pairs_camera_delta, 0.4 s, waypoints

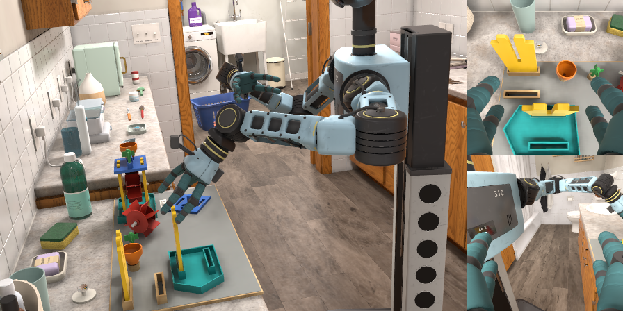R 71 -197 1572, 40 34 -85, -91 26 -33, 112, tips 19 -66 131, 19 66 131, -19 66 131, -19 -66 131. L -135 101 1135, -63 76 12, -19 -31 93, 98, tips 19 57 131, 19 -57 131, -19 -57 131, -19 57 131. Camera 644, -8 -94 -33

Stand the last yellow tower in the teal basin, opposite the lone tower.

R: position x=-1 y=+0 z=+0 | L: position x=-79 y=+52 z=-64 rotation rx=+0.0 ry=-0.4 rz=-0.4 grip=+1 thumb thumb_x=+0 thumb_y=-1 thumb_z=+0 index index_x=+0 index_y=+1 index_z=+0 middle middle_x=+0 middle_y=+1 middle_z=+0 ring ring_x=+0 ring_y=+0 ring_z=+0
